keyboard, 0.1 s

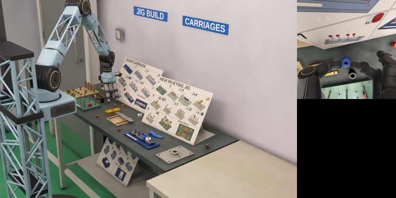R -279 973 2558, 0 100 0, 38 0 -93, 21, tips 0 -24 158, 30 97 175, 0 20 160, -30 104 172. Base. Camera 1011, 0 36 93, 100 0 0

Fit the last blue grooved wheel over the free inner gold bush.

> d9 r7 s22 e3 x15 ring 0 -2 1
